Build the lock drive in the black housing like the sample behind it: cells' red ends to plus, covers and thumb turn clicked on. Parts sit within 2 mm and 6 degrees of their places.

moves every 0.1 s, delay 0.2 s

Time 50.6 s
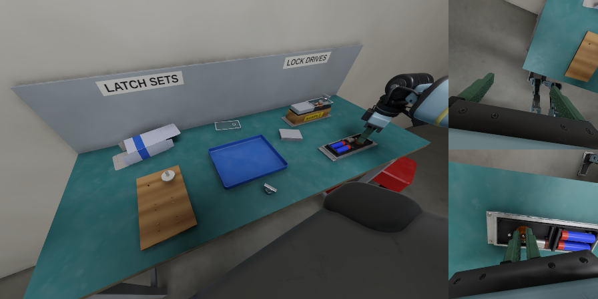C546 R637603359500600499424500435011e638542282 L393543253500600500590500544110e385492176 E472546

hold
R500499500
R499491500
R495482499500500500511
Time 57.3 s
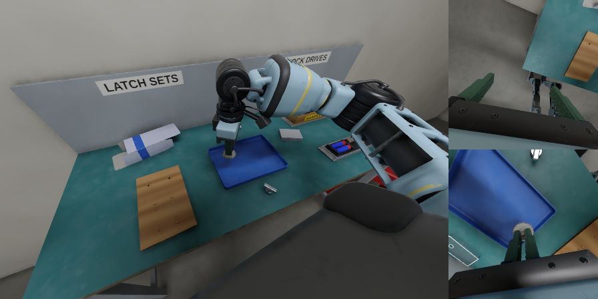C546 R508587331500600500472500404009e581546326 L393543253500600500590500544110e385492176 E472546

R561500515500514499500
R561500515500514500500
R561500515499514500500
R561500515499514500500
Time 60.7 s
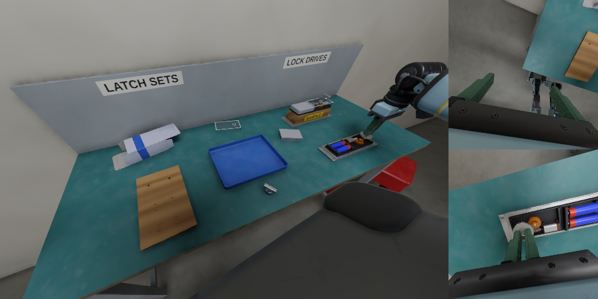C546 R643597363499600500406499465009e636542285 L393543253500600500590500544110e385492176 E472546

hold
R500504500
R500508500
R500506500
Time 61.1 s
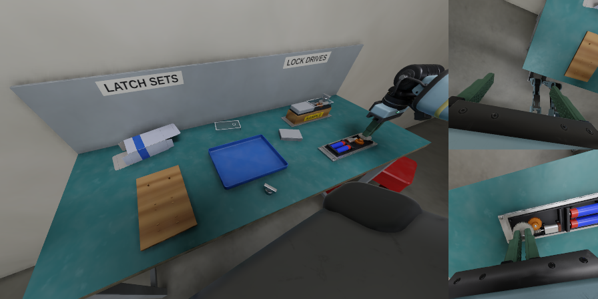C546 R643598363499600500406499465009e636542285 L393543253500600500590500544110e385492176 E472546

hold
hold
R500501500499500500509
hold
hold
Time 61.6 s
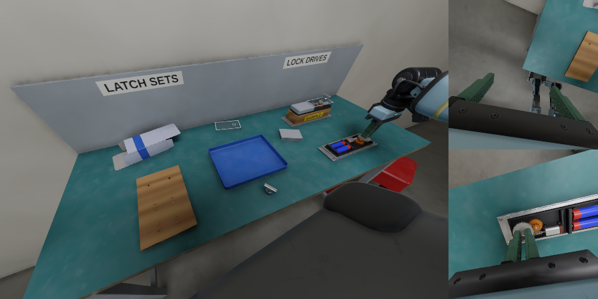C546 R643600362499600500406499465009e636542285 L393543253500600500590500544110e385492176 E472546

hold
R499500500
hold
R500500500
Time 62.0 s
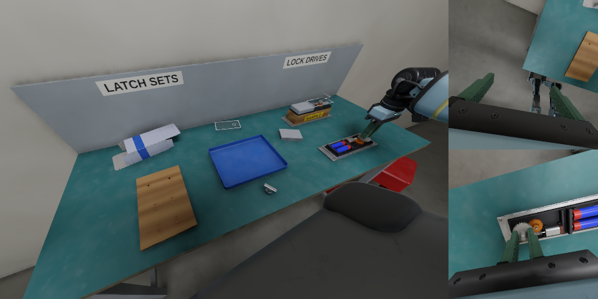C546 R643600362499600499406499465018e636542286 L393543253500600500590500544110e385492176 E472546

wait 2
R500490500
R497481500500499500540
R483481503500497500540
R468487506500495500540
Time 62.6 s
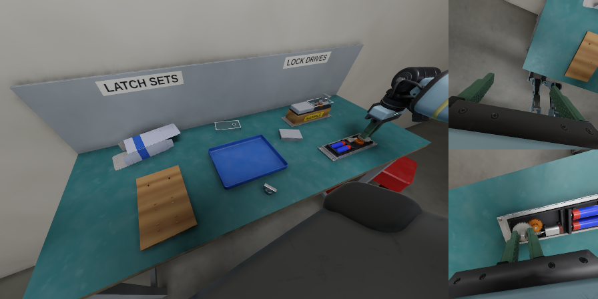C546 R643600362499600499406499465018e636542286 L393543253500600500590500544110e385492176 E472546

R454492509501491500540
R446495510501487499500
R441498510500484499500
R439499511500483499500
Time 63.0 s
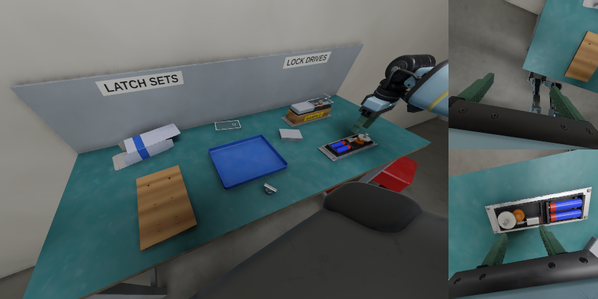C546 R633592364499600500409499459062e635542288 L393543253500600500590500544110e385492176 E472546

R438500511501481499500
R438500511502480499500
R438500511501479499500e477505525
R438500511501478499500
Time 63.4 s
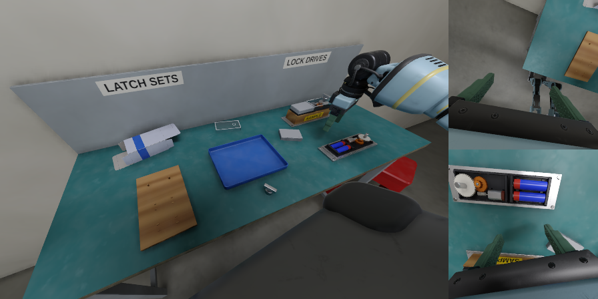C546 R604591370501600501424502435080e628546296 L393543253500600500590500544110e385492176 E472546

R438499511501478499500
R438500511501478500500
R438500511502478500500
R438500511502478500500
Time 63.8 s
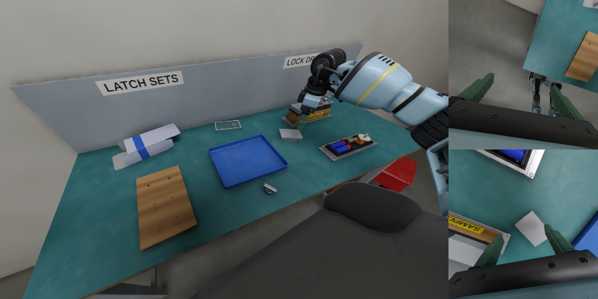C546 R576591375503600504449505414080e617548308 L393543253500600500590500544110e385492176 E472546

R438500511502479500500
R438500511502480500500
R438501511502481500500
R439502511501483500500
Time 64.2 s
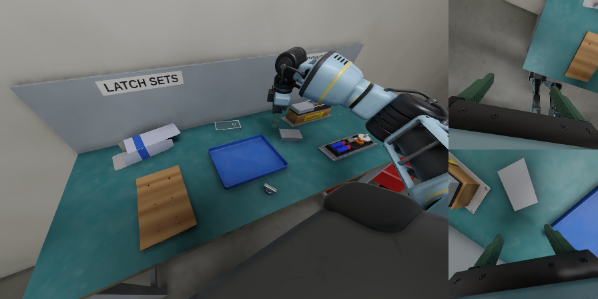C546 R549591380501600507480507402080e600550320 L393543253500600500590500544110e385492176 E472546

R442504510501485500500
R447505509502488500500
R456507508502492500500
R466510506501495500500
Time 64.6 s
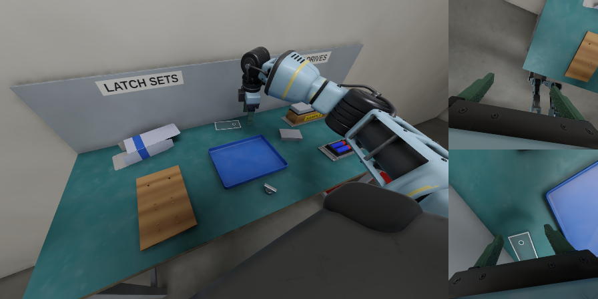C546 R523592385499600508506508401080e578550327 L393543253500600500590500544110e385492176 E472546

R477512504
R487513503
R495509501500500500500
R498503500
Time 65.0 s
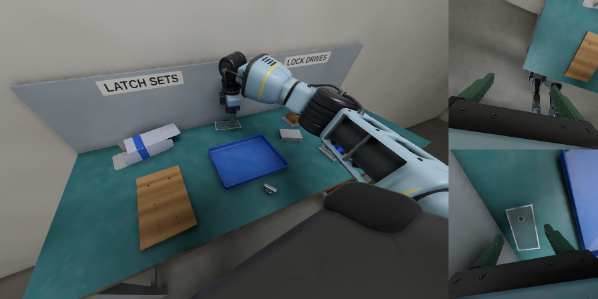C546 R507596388499600510515510402080e562551328 L393543253500600500590500544110e385492176 E472546

hold
hold
R501509500
R501518500500501500500
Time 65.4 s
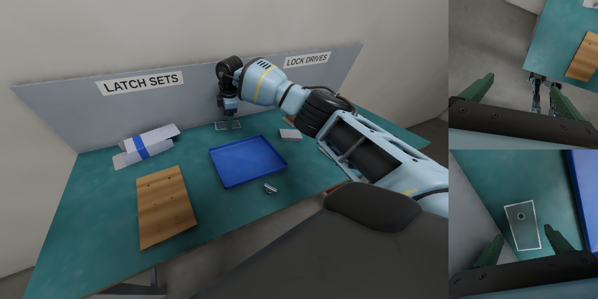C546 R505598388499600510515510402080e560551328 L393543253500600500590500544110e385492176 E472546

R500521500
R499516500
R499510499
hold
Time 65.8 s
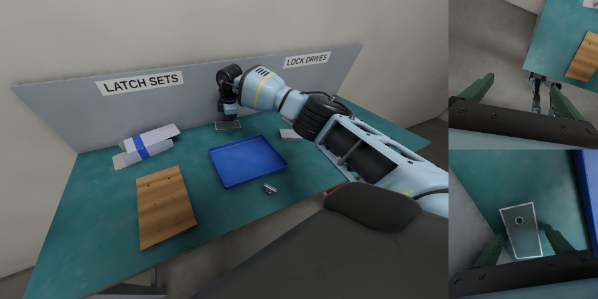C546 R505605388499600510514510401080e560554328 L393543253500600500590500544110e385492176 E472546

hold
R500500500500500500469
hold
hold
hold
